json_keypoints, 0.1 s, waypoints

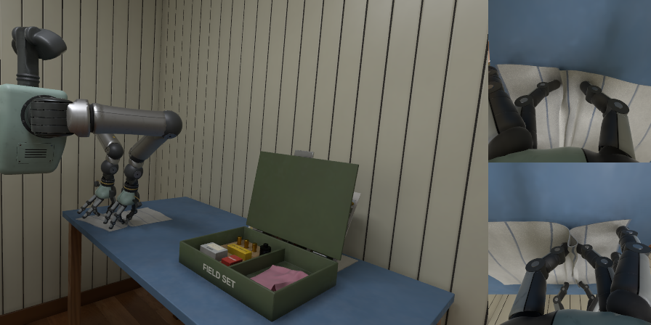R 420 34 827, -2 24 -97, -99 -12 -1, 0, tips 0 -6 146, 23 78 145, 0 10 148, -23 78 145. L 396 224 818, -2 23 -97, 99 13 1, 31, tips 0 26 145, 23 -103 129, 0 -22 146, -23 -101 130. Base. Camera -180 -1280 1266, 70 70 -11, 71 -70 7
{"right": {"points": [422.4, 4.5, 943.4, 430.0, 34.8, 827.1, 410.1, 32.4, 826.9], "thumb": [0.0, -6.3, 146.0], "index": [23.0, 77.6, 145.2], "middle": [0.0, 9.6, 148.0], "ring": [-23.0, 77.9, 145.1]}, "left": {"points": [398.6, 196.3, 934.8, 421.5, 227.5, 818.4, 371.2, 220.9, 817.8], "thumb": [0.0, 25.9, 145.0], "index": [23.0, -102.5, 129.1], "middle": [0.0, -22.5, 146.0], "ring": [-23.0, -101.4, 130.4]}, "base": [0.0, 0.0, 0.000]}

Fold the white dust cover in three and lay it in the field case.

{"right": {"points": [421.9, 4.8, 944.3, 429.9, 34.7, 828.0, 410.0, 32.5, 827.8], "thumb": [0.0, 2.2, 141.9], "index": [23.0, 81.4, 143.5], "middle": [0.0, -2.0, 143.4], "ring": [-23.0, 80.7, 143.8]}, "left": {"points": [397.6, 196.4, 932.0, 411.6, 226.3, 815.4, 377.4, 222.0, 815.2], "thumb": [0.0, 22.1, 144.8], "index": [23.0, -102.4, 128.3], "middle": [0.0, -20.0, 146.5], "ring": [-23.0, -103.1, 128.7]}, "base": [0.0, 0.7, 0.000]}
